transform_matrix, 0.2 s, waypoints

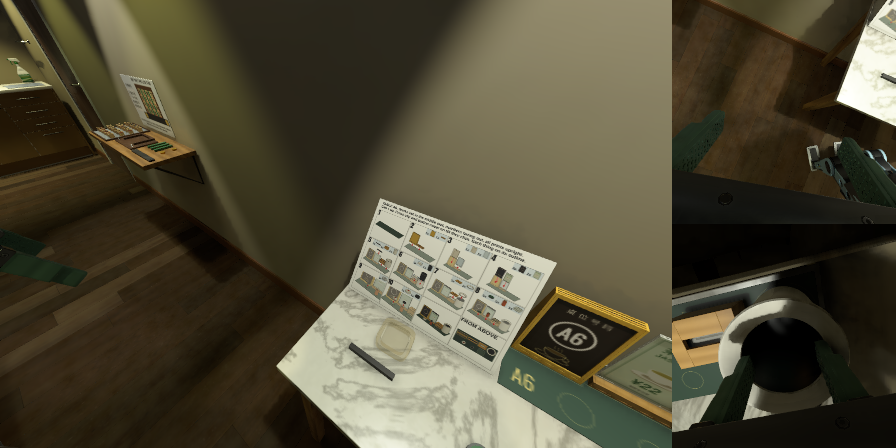R 290 -829 156, -1 1 -100, -51 -86 0, 59. L 343 421 393, 39 -15 -91, -35 -94 1, 110. Base. Camera 166 10 631, 78 9 -62, 12 -99 0
right matrix: 0.860 -0.510 -0.007 0.290 -0.510 -0.860 0.008 -0.829 -0.010 -0.003 -1.000 0.156; gripper: 0.059
left matrix: 0.853 -0.345 0.392 0.343 -0.312 -0.938 -0.149 0.421 0.420 0.005 -0.908 0.393; gripper: 0.110
base: 0.000 0.000 0.000

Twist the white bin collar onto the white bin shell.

right matrix: 0.863 -0.505 -0.004 0.289 -0.505 -0.863 0.010 -0.827 -0.009 -0.007 -1.000 0.147; gripper: 0.067
left matrix: 0.854 -0.336 0.397 0.344 -0.300 -0.942 -0.151 0.421 0.425 0.009 -0.905 0.393
